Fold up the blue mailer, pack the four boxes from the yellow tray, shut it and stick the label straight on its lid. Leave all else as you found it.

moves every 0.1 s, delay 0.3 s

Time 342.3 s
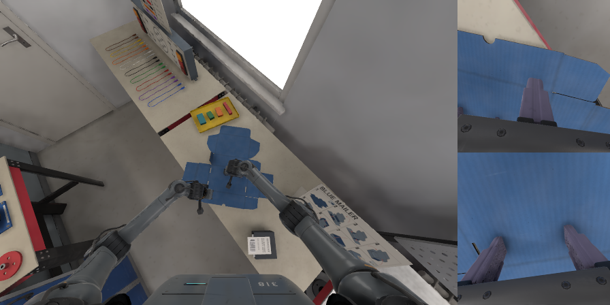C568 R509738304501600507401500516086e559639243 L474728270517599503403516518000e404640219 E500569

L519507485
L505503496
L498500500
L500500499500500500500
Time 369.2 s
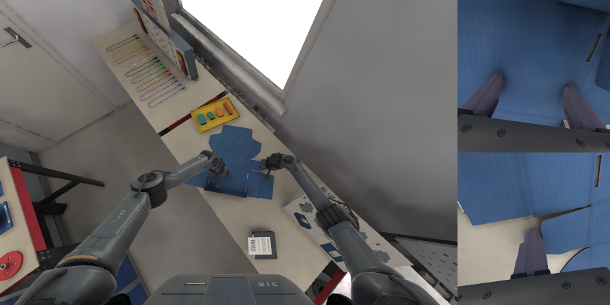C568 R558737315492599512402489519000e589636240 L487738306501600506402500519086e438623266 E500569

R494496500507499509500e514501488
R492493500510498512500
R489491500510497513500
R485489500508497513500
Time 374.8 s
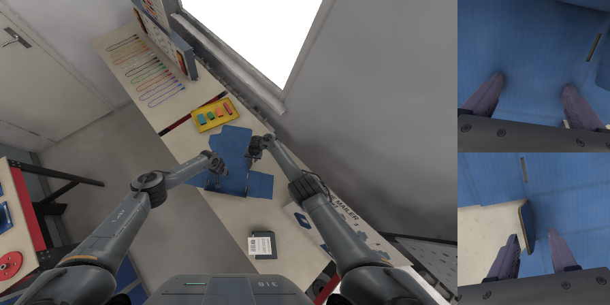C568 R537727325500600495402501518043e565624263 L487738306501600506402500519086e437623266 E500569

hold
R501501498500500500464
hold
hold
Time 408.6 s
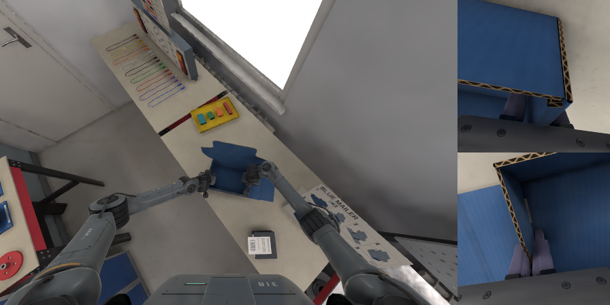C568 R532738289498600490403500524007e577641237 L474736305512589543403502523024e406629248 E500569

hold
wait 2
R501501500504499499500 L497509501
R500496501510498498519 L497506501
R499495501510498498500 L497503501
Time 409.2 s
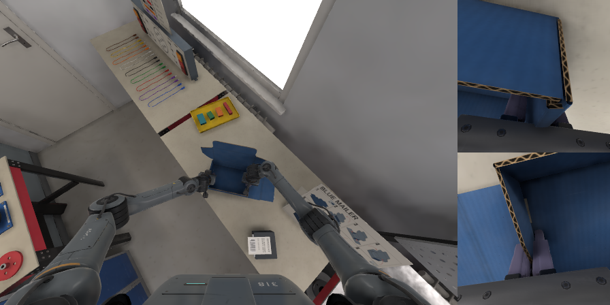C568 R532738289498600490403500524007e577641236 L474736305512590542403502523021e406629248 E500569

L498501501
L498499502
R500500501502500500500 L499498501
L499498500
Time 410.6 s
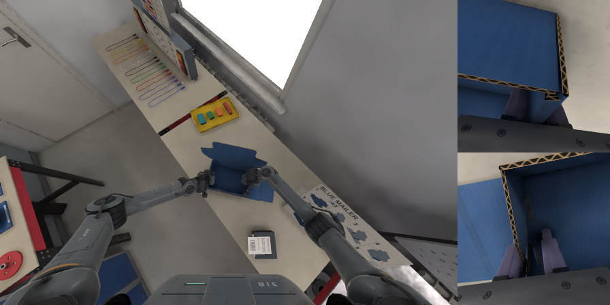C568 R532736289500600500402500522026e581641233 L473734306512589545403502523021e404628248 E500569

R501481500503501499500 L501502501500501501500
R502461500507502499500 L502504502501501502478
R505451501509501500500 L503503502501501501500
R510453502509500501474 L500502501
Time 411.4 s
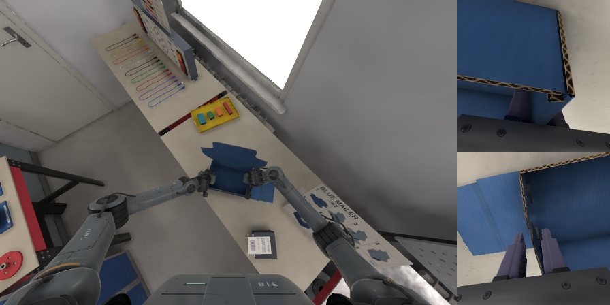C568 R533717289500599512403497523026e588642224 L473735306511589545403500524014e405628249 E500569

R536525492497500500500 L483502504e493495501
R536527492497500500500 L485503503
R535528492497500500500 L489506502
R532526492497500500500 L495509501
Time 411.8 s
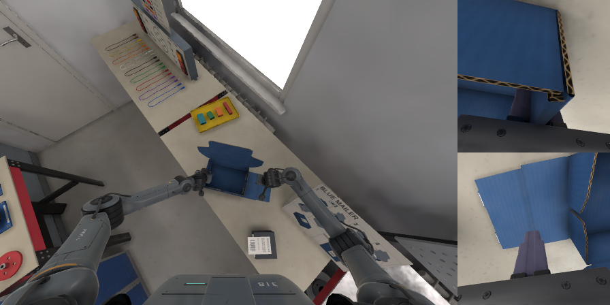C568 R550720287496599509403494523000e599638220 L468734308512589545403500524013e402627248 E500569

R520516494 L497510499
hold
hold
hold
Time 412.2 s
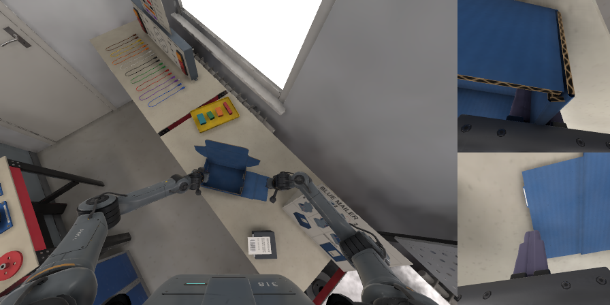C568 R565732283496600504403495524000e605636218 L464735309512589545403501524013e400626249 E500569

hold
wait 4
R500504500500500499500
R499510501499500498500
R499512501499500498500
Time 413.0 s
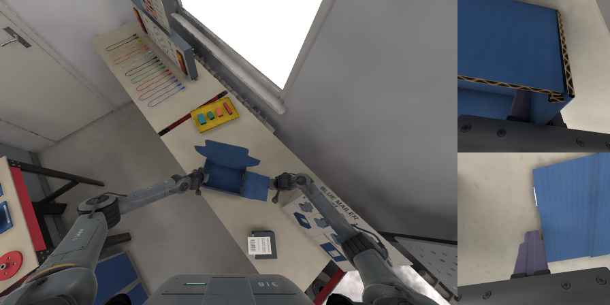C568 R567733283496600504403495524000e606635218 L464735309512588545403501524013e400626248 E500569

R499511501499500498500
R497507500
R494502501
R493500502
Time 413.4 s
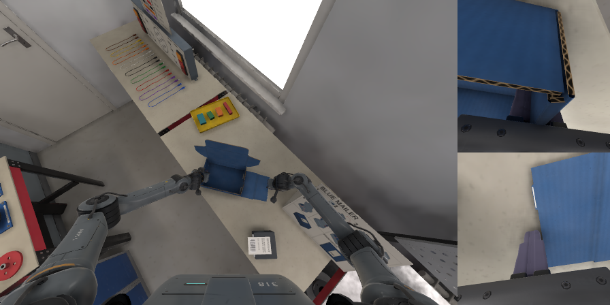C568 R566737283498600503403497524000e603636219 L464735309512588545403501524013e400626248 E500569

R491499502
R491496502504500502500
R491493502508500505500
R493489500509499506500
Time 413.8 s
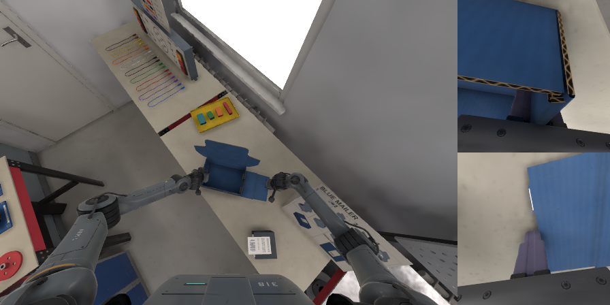C568 R565738284500600502403499524000e601637221 L464735309512588545403501524013e400626248 E500569

R493486499509499506500
R491483500508499506500
R488481500507498506500
R485480501506498506500e512493493
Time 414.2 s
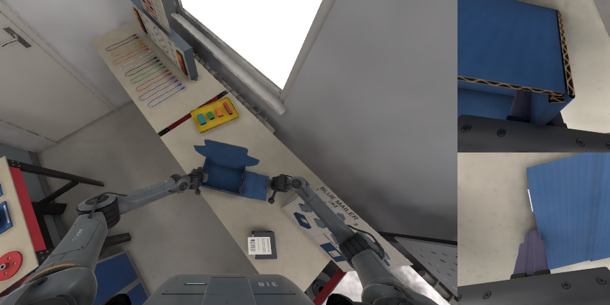C568 R564736284496599511403494524000e605636216 L463735310511588545403500524013e400626249 E500569

R484480501505498506500
R481480502504498506500
R480482502503499506500
R486489501
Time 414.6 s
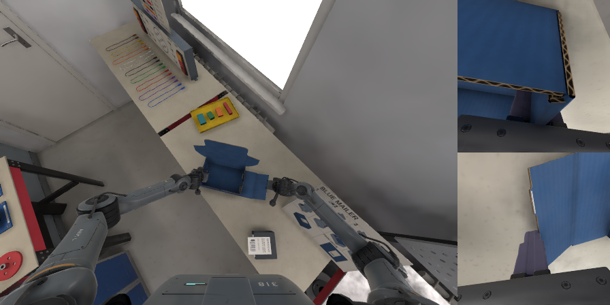C568 R561728285489597521403485521000e611632211 L463735310511589545403500524013e400626248 E500569

hold
R498500498500499501500
hold
R502502497
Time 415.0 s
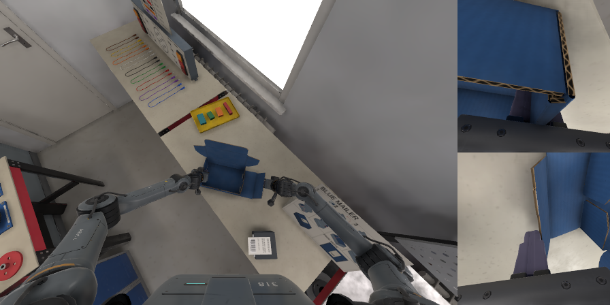C568 R554720287483595526405477519000e612632210 L463735310511589545403500524013e400626249 E500569

R516509494497500498500
R529516491495501496500
R530523491494501497500
R524527493494500499500
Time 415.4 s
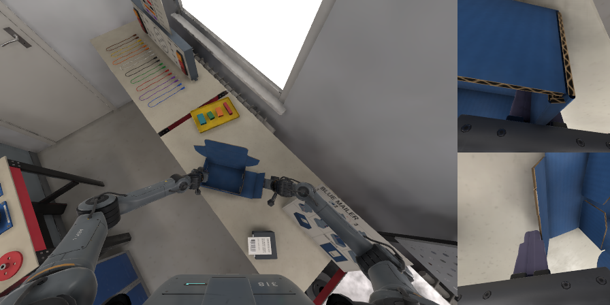C568 R554720287482595526405477519000e613631210 L463735310511589545403500524013e400626248 E500569

R512526496495500500500
R500522499497500502500
R488514502500499506500
R480507504503499510500
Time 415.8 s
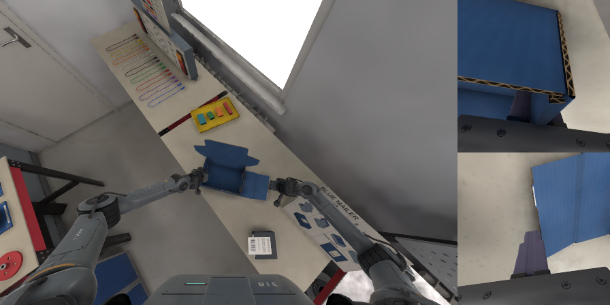C568 R565730284486597518404482521000e613631211 L463735310511589545403500524013e400626249 E500569

R471502506506499511500
R462499507507498512500
R455499507505497510500
R456500504504497508500
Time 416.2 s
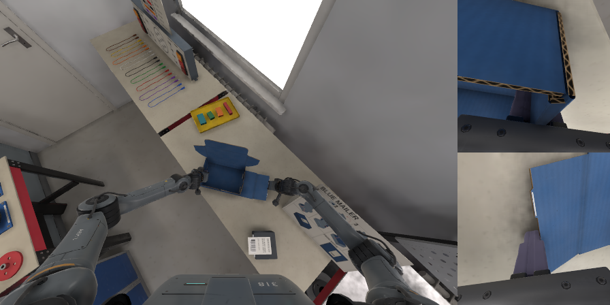C568 R562736285478596517406475521000e609634213 L463735310511589545403500524013e400626249 E500569

R456502502503496508500
R455503500502495508500e485508508
R497501498500500500510 L497500498500500500500
R523502499499503495505
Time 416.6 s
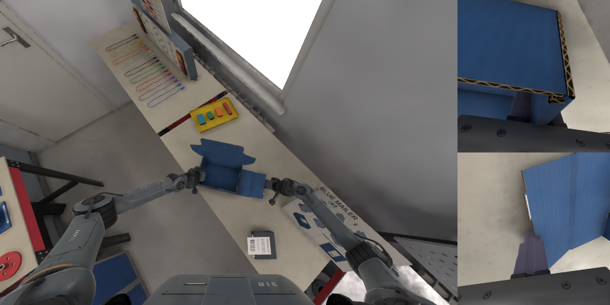C568 R556735288470592525408465519000e607635211 L458735311510589545403499523013e398625248 E500569

hold
L505500500
R496501500
L504501499
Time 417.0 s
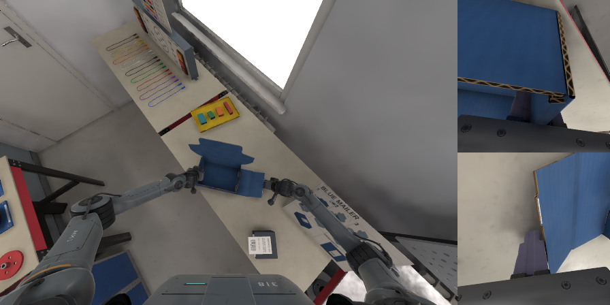C569 R555733287470592526408465518000e609633210 L456732308509589545402500521013e398622244 E500569

L504502499
L505504500
L505506500501501499500
L505508500
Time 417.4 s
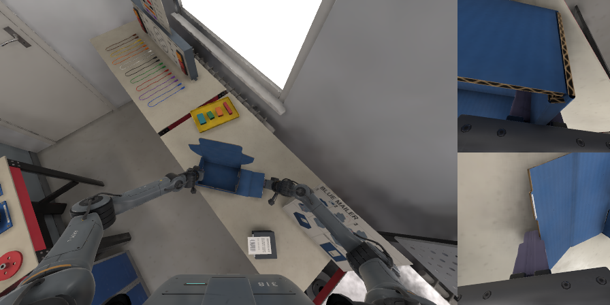C568 R555735289470592527409464519000e608635211 L456735311510589545403499523013e397624248 E500569

L505509500
hold
hold
R497499500
R496497500500498501500
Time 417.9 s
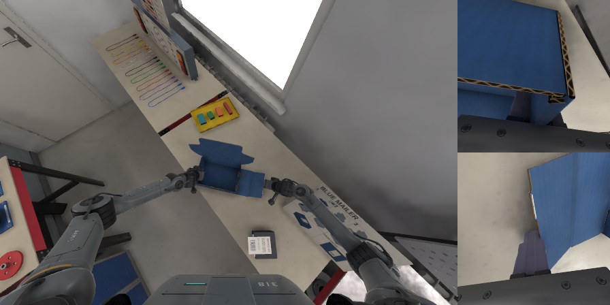C568 R555735289470592527409464519000e608635211 L457735312510589545403499523013e398624248 E500569

R495495500500497500500
R495495500500497500500
R494495500500497500500
R493495500500497501500
R493495500
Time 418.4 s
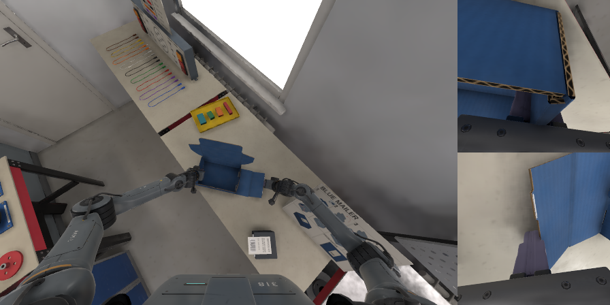C568 R555734289470592526408465518000e608635211 L457735312510589545403499523013e398624248 E500569

R494496500500499501500
R495496500500499501500
R495496500500499501500
R495495501500499501500
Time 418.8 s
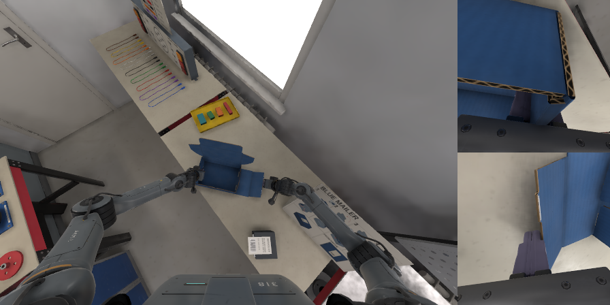C568 R553732289468591525408464515000e608634212 L457735312510589545403499523013e398624248 E500569

R495496501500499502500
R495497501
R495497501500500501500
R495499501500500502500
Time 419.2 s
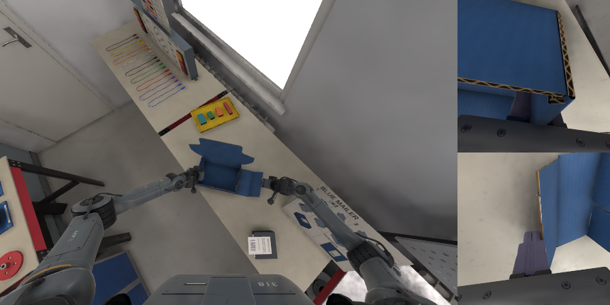C568 R551730289467591525408463514000e608634212 L457735312510589545403499523013e398624248 E500569

R496502501
R497504501500499501500
R495505501500499502500
R494507501
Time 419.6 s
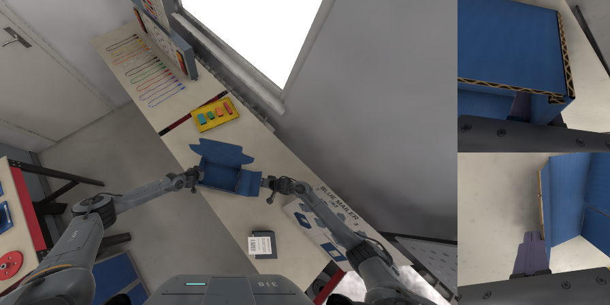C568 R548729290464590525409460514000e608635212 L457735312510589545403499523013e398624248 E500569

R493508501500500501500
R491508502
R489509502
R499500500 L499500500500500500500
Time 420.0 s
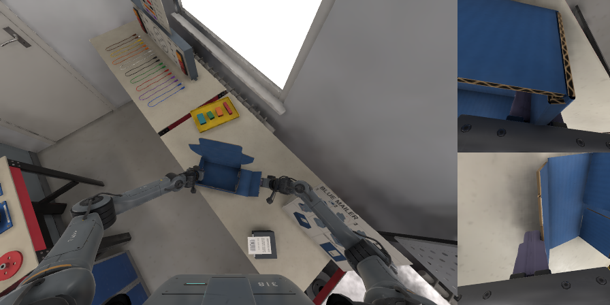C568 R548730290462589525410458513000e607635213 L456735312510589545403499523013e398624248 E500569

hold
R508495500
hold
R499500500
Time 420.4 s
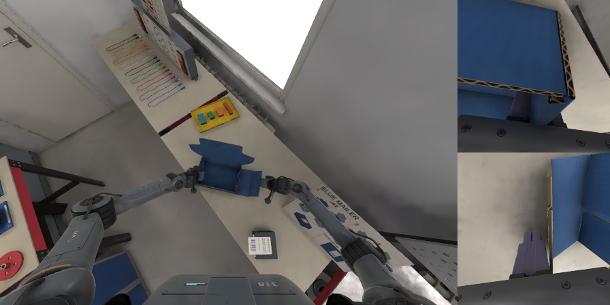C568 R546732290461589524411457513000e606636213 L456735312510589545403499523013e397624248 E500569

hold
hold
L501502501
L501504501501500500500
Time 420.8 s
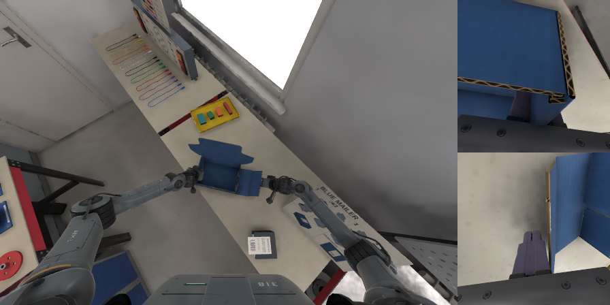C568 R547730290461589525410458513000e607635213 L456735312510589545403500523013e397624248 E500569

L501506501
L501508502502500499500
R500500500
hold
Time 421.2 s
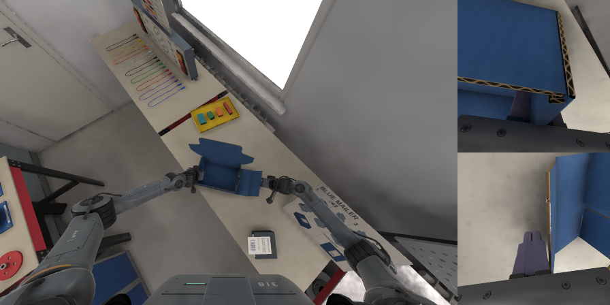C568 R547731290461589525410458513000e607635213 L456735312510589545403499523013e398624248 E500569

hold
R500499500
R498497501
R497496501500501499500
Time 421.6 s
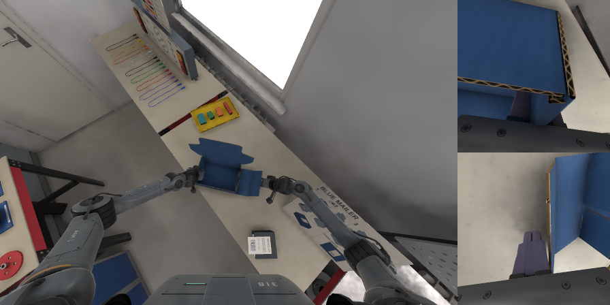C568 R547731290461589525410457513000e607635213 L456735312510589545403500523013e398624248 E500569

R497496502
R497496501
R497496501
R497496501
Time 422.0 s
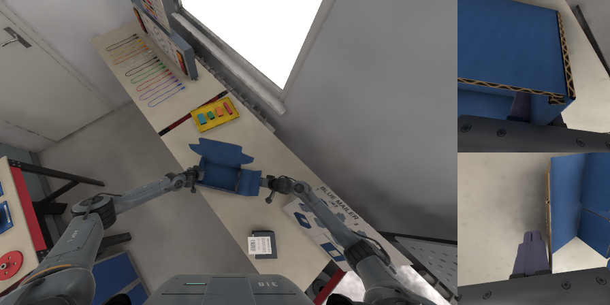C568 R546729290462589525410458514000e606635213 L456735312510589545403500523013e398624248 E500569

R497496502
R497496502
R497496501
R496496501
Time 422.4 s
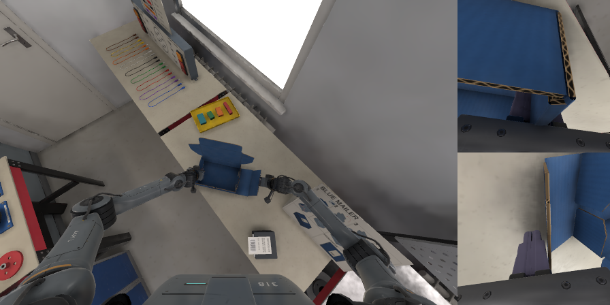C568 R544728291462589525410458513000e606636213 L456735312511589545403500523013e398624248 E500569

R495497501
R495498501
R495498501
R495498501500500501500
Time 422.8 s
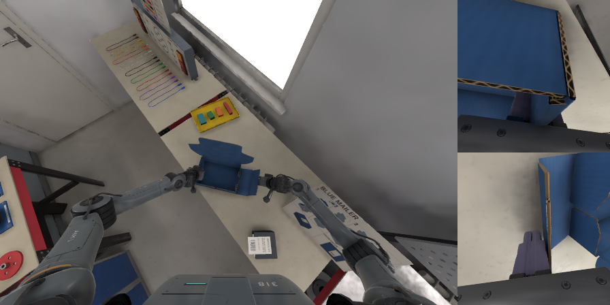C568 R543726291462589525410458514000e606636213 L456735312511589545403500523013e398624248 E500569

R495500501
R496502501
R495504501
R495505501
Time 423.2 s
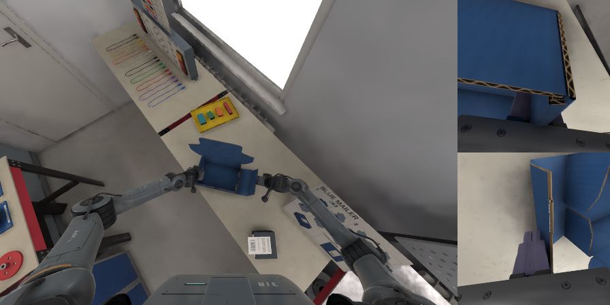C568 R540725292462589525411457514000e605636213 L456735312510589545403500523013e398625248 E500569

R496505501
R497505501
R498506501
R498506501
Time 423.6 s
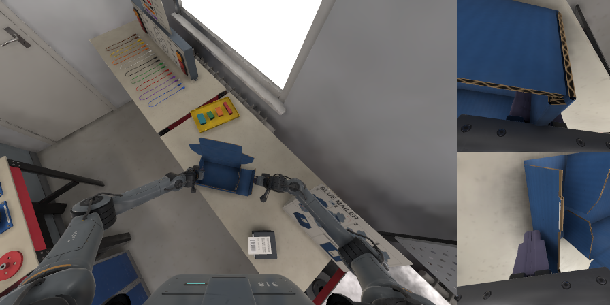C568 R539727292462589525411458514000e603637214 L456735312510589545403500523013e398624248 E500569

R498506501
R499507500
R499507500
R499506500
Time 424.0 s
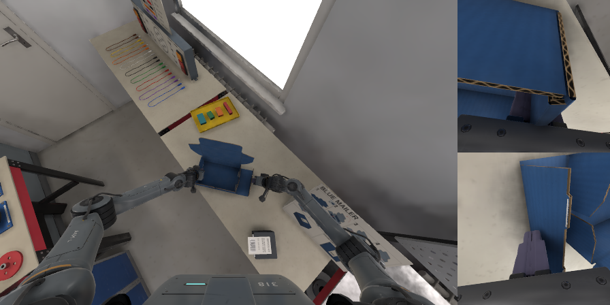C568 R538729292462589525411457514000e602638215 L456735312510589545403500523013e398624248 E500569

R500507500
R500508500
R499508500
R499508500
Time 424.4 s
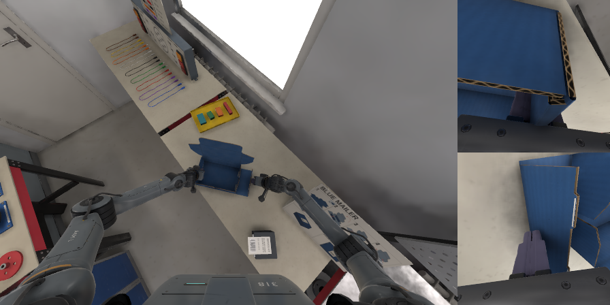C568 R538731293461589525411457513000e601638215 L456735312510589545403500523013e398625248 E500569

R500508499
R500508499
R499508499
R498506499
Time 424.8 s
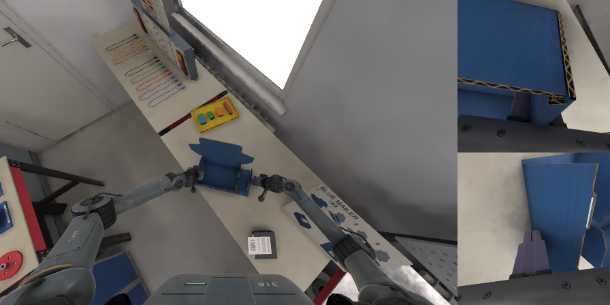C568 R538734293461589525411457514000e599639216 L456735312510589545403500523013e398625248 E500569

hold
hold
R503504498
R507504498500500499500
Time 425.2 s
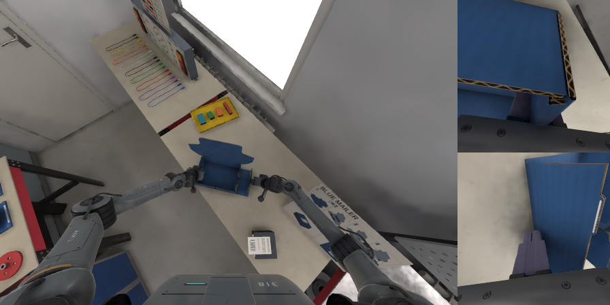C568 R538735293461589525411457514000e599639216 L456735312510589545403500523013e398625248 E500569

R505505498
R500504500500501499500
R495502501
R494499502
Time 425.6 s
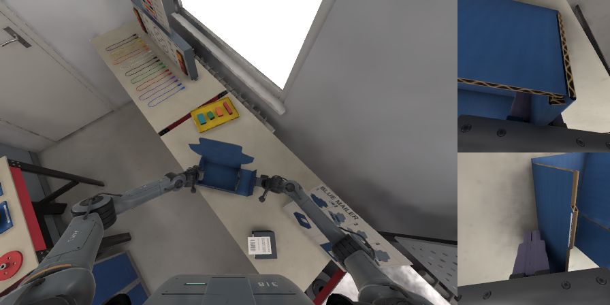C568 R540736292462589525410458514000e599639216 L456735312510589545403500523013e398625248 E500569

R493497502500499501500
R492494502501499502500
R492489502503499502500
R491483502505499501500 L501508500
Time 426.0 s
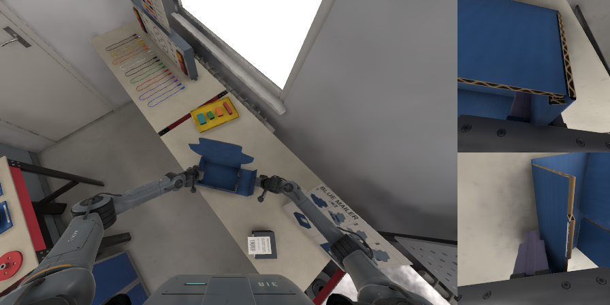C568 R539736292463590525410459515000e598639216 L456735312510589545403500523013e398624248 E500569

R488478502507500500500
R486476503507500499500
R489485502505500500500
hold
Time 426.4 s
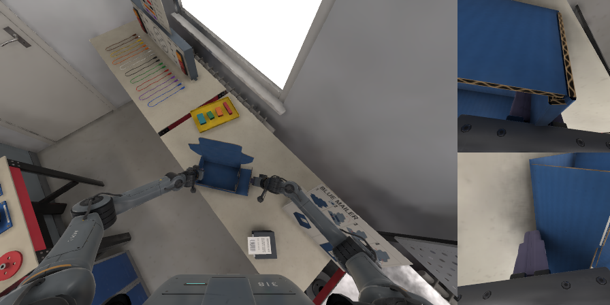C568 R537731293463588529410458512000e600639214 L456735312510589545403500523013e398624248 E500569

R498500500
hold
hold
R490491502503500498500
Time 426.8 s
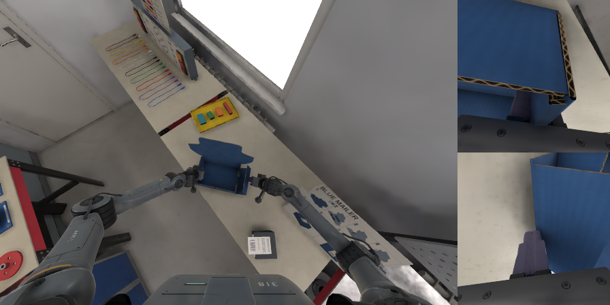C568 R534725294464587534410458510000e601638211 L456735312510589545403500523013e398625248 E500569

R482482504506501495500e498501499
R479479504506502493500
R480481505505503491500
R479484505505504489500
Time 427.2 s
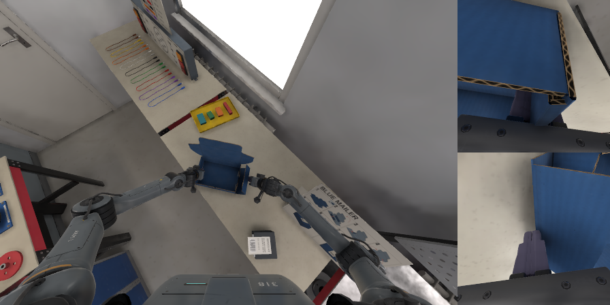C568 R531722294466586537409460509000e601639210 L456735312510589545403500523013e398625248 E500569

R479487505504505488500
R479491504502505488500
R480494504501505488540
R488498503501505490540
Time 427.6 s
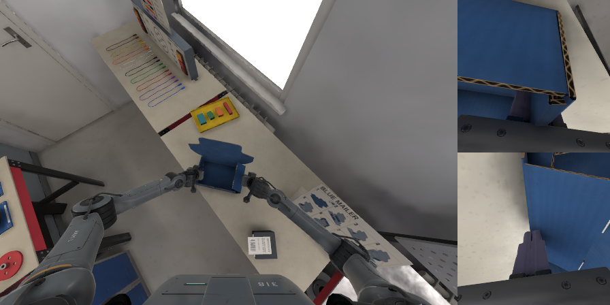C568 R522715297481587545404474511000e597640212 L456735312510589545403500523013e398625248 E500569

R496501501501504493540
R501502500500503494540
R501502500500502495540
R500502500500501497540
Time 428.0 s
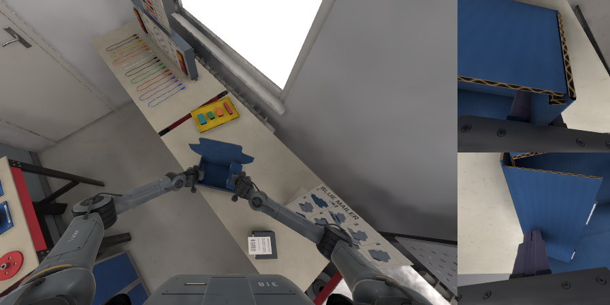C568 R515713298498588547402488518000e589642222 L456735312510589545403500523013e398625248 E500569

R501501500500501499539
R500500500
hold
hold
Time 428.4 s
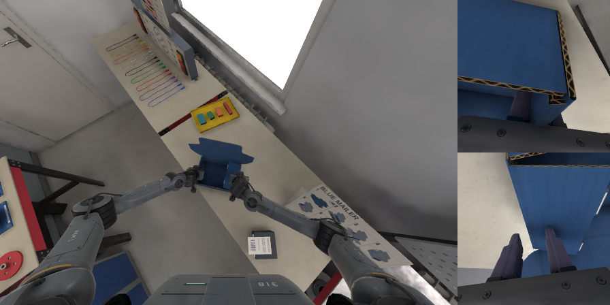C568 R515714298505588547402494520043e587642227 L456735312510589545403500523013e398625248 E500569

hold
hold
hold
R502501500
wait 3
R501510501499501497494
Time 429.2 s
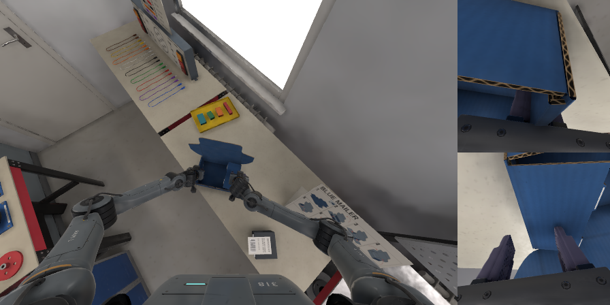C568 R515714299504588547402494520060e587642227 L456735312510589545403500523013e398625248 E500569

R500520502499502495480
R499523502499502495500
R501523500499502497466
R503524500500502498500
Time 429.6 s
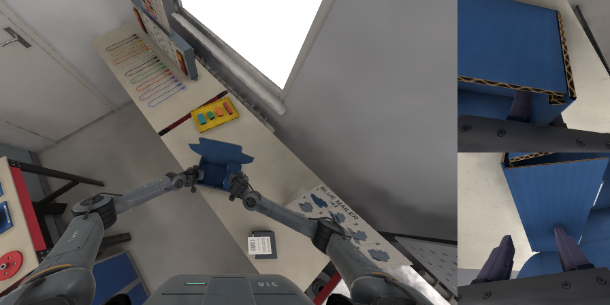C568 R515717299507588547402497521060e585642227 L456735312510589545403500523013e398625248 E500569

R507524499500501497478
R507525498499501497500
R506525497498502496500
R508522496498502495500
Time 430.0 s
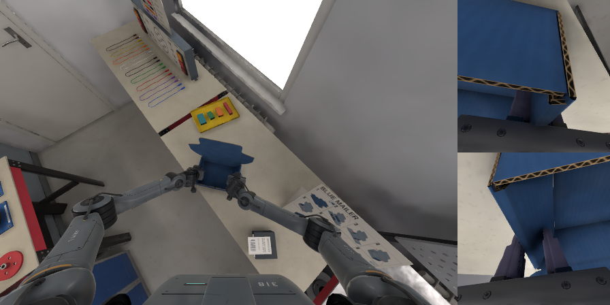C568 R515726299512588546403500524024e579643229 L456735312510589545403500523013e398625248 E500569

R509520495499502495500
R509518495499502495500
R508517495498501495490
R508514495498501496490
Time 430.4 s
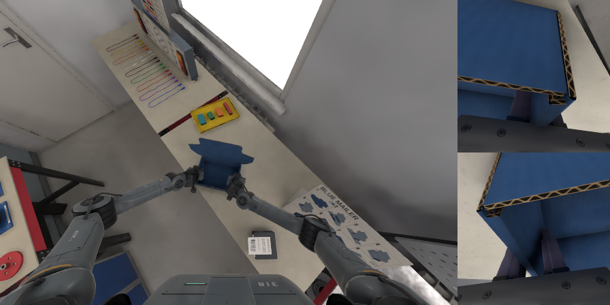C568 R515731300514588545403502525026e575644229 L456735312510589545403500523013e398625248 E500569

R508513495499501496490
hold
hold
R508512495498502494490
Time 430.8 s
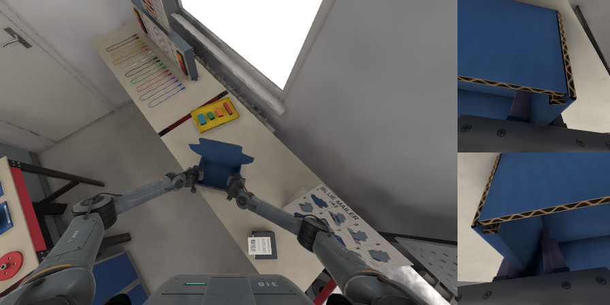C568 R515733300513588545403502525025e574644229 L456735312510589545403500523013e398625248 E500569

R508512495498502494490
R508511495499502495490
hold
R508511495499502494490
